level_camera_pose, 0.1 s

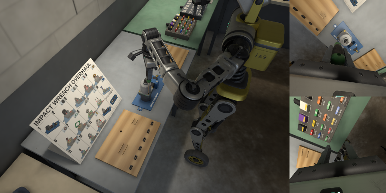R 380 721 1319, 0 100 0, 97 0 26, 46. L 20 668 661, -1 100 -1, -16 0 99, 32. Base. Camera 911, 0 79 62, 100 0 0
R595680580500600500597500526046 L505667415499600499484500599032 B500500500

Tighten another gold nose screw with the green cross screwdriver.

L505667415498600500534500594000
